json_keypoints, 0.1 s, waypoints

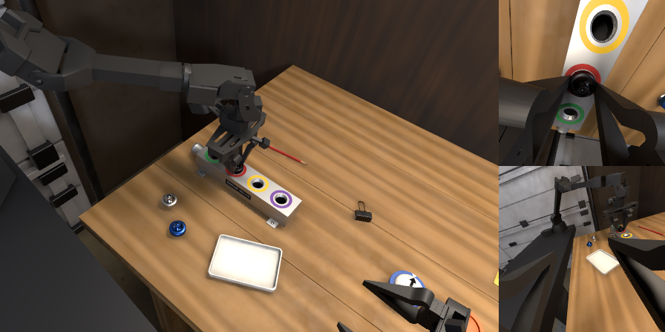R 340 -217 195, -6 99 -11, 100 6 -3, 66. L 494 130 53, -1 1 -100, -99 -16 1, 31. Camera 113 -192 610, 53 40 -74, 68 -73 9
{"right": {"points": [347.8, -335.9, 207.6, 297.3, -219.5, 195.9, 383.1, -214.2, 193.5]}, "left": {"points": [495.3, 129.6, 173.3, 469.1, 126.3, 53.5, 519.2, 134.1, 53.1]}}

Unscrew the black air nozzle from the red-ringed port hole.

{"right": {"points": [347.6, -335.9, 207.5, 297.1, -219.4, 195.9, 382.9, -214.2, 193.2]}, "left": {"points": [495.7, 129.6, 173.3, 472.4, 114.4, 53.5, 515.9, 146.0, 53.1]}}
